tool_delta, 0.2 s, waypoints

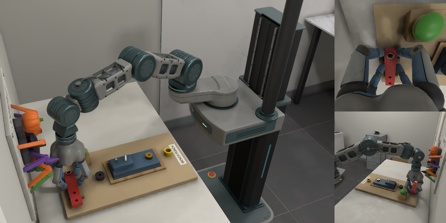R -286 895 814, -5 100 -5, 93 3 -36, 46, tips 0 -32 157, 34 0 158, 0 33 157, -33 0 158. Base. Camera 939, 2 60 80, 100 -3 0

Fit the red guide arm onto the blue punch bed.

R505503488500500501483t500520491i468500484m500469485r532500484
